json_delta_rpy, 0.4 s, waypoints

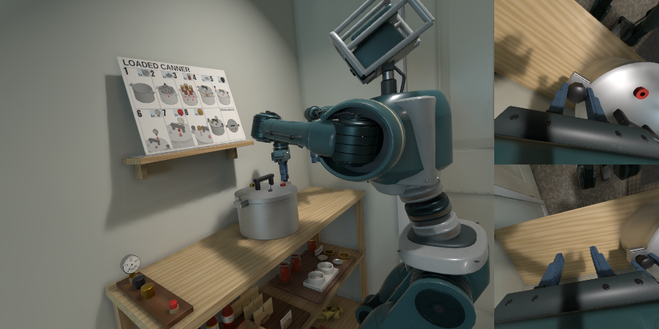R 396 -271 234, -1 0 -100, 0 100 0, 50. L 478 -116 182, -2 1 -100, -34 94 1, 32. Base. Camera -151 789 397, 68 -73 -13, -74 -67 -12

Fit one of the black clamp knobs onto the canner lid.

{"left": {"position": {"x": 0.2, "y": 0.4, "z": -2.7}, "grip": 0.42}, "base": {"forward": -0.1, "left": 0.0, "turn_left": 0.0}}
